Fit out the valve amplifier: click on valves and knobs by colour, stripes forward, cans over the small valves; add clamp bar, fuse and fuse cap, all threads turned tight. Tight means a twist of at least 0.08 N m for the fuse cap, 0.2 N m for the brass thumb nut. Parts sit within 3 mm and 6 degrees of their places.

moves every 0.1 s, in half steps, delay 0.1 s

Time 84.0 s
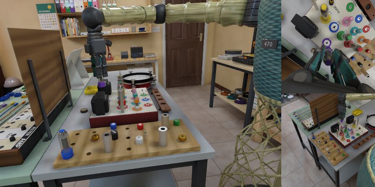C519 R451542446500600499557500418026e528476537

R502550504500502500500
R502536498
R502518500
R500508500
R500504498
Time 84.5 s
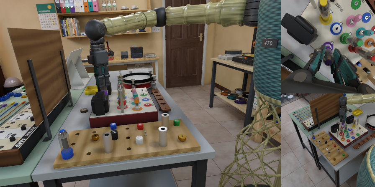C519 R451552448500600500556500417026e529480539

hold
R500500498
hold
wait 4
R502498500502500500490
hold
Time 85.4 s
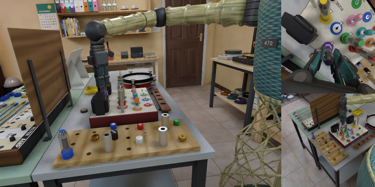C519 R451553448500600500556499417026e529480539

R500500498500500500500
hold
hold
hold
R500502498
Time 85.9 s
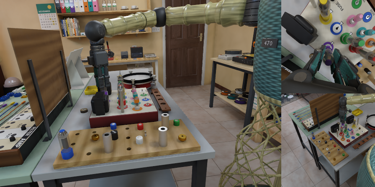C519 R451553448500600500556500417026e529480539

R500508498
R502510498
R502510498e502512502
R500514498
R500520498
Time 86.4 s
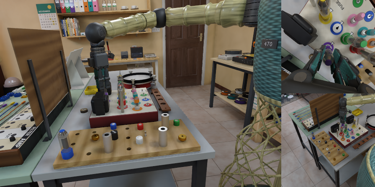C519 R451555448500600500556500417026e529481539

R500524498
R502528498
R502530500
R500526500
R500528498
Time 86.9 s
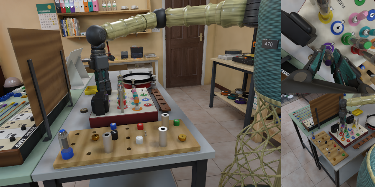C519 R451557448500600500556500417026e529482538

hold
hold
R502516498
R502506498
R500500498
R500496498e502504502
